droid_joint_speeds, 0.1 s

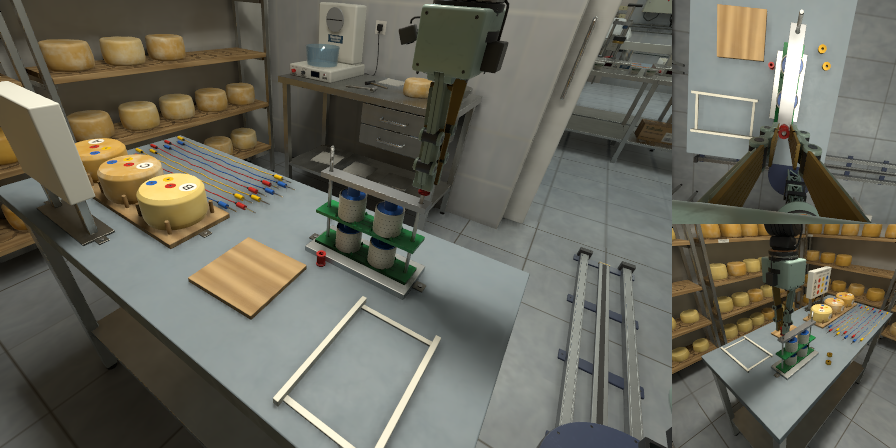R joints -16 27 111 0 42 16, 689 186 251, 0 0 -100, 0 -100 0, 20. Torso joints 164. Base. Camera 529 717 496, 45 -70 -56, -82 -57 6

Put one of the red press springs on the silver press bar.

[0.00, 0.03, 0.05, 0.00, -0.09, 0.00, 0.91, 0.000, 0.000, 0.000, 0.00]
